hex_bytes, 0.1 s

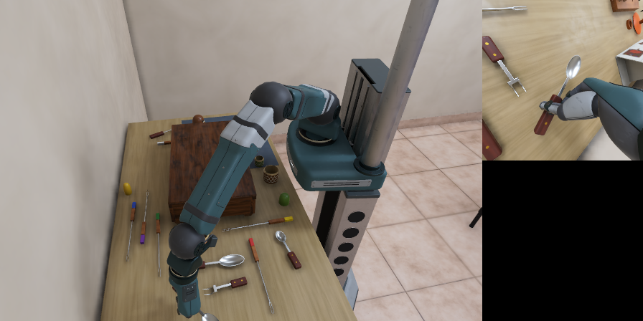R -154 782 398, -44 83 35, 32 51 -80, 0, tips 51 39 121, 20 49 121, 5 40 64. Base. Camera 842, 0 63 78, 100 0 0

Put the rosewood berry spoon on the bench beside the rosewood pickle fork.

82183E8657E27BC811FFF800800800800800800800800800800800800
